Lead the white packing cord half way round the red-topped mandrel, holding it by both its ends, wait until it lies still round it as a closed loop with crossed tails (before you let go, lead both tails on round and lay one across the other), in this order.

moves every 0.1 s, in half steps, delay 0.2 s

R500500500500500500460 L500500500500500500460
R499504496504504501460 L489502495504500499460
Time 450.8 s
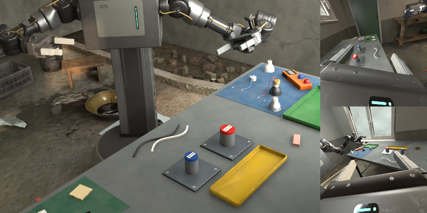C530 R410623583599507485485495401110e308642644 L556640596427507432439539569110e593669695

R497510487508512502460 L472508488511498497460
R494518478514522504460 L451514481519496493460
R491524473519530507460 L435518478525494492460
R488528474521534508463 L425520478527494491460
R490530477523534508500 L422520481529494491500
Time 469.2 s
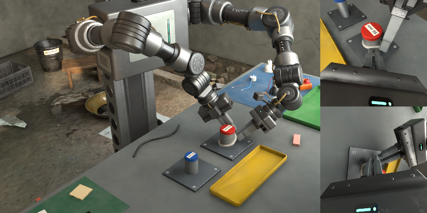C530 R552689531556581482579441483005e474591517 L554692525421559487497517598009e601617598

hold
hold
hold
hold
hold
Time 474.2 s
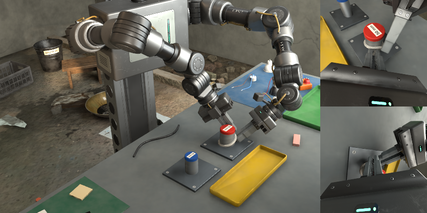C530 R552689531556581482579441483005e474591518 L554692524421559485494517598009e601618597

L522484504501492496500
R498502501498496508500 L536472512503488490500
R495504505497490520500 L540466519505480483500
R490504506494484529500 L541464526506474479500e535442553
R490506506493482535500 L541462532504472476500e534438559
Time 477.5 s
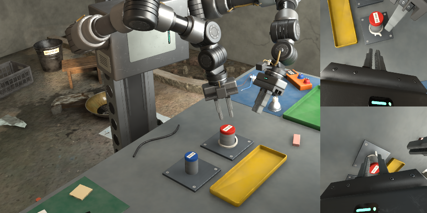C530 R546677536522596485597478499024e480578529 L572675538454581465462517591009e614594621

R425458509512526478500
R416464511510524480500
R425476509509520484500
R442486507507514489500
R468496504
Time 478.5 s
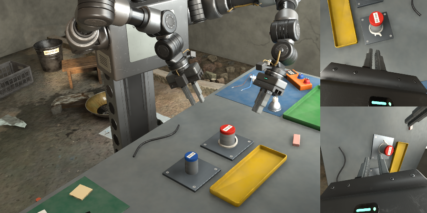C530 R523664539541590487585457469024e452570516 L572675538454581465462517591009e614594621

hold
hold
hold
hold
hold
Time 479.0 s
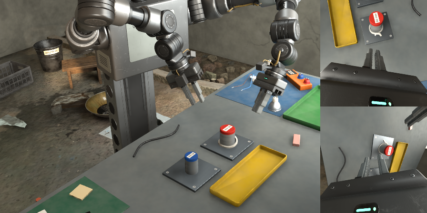C530 R523663539541590487585457469024e452570516 L572675538454581465462517591009e614594621

hold
hold
hold
hold
hold
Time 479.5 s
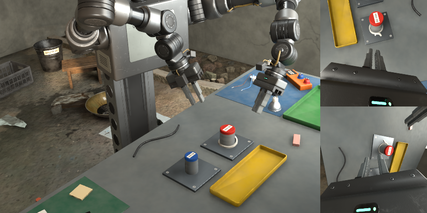C530 R523663539541590487585457469024e452570516 L572675538454581465462517591009e614594621

hold
hold
hold
hold
hold
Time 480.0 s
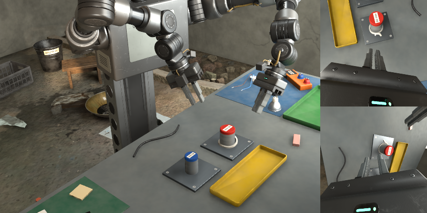C530 R523663539541590487585457469024e452570516 L572675538454581465462517591009e614594621

hold
hold
hold
hold
hold
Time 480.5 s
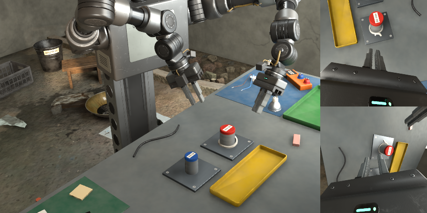C530 R523663539541590487585457469024e452570516 L572675538454581465462517591009e614594621

hold
hold
hold
hold
hold
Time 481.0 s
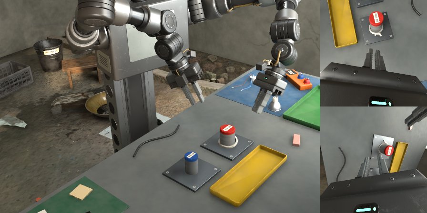C530 R523663539541590487585457469024e452570516 L572675538454581465462517591009e614594621

done
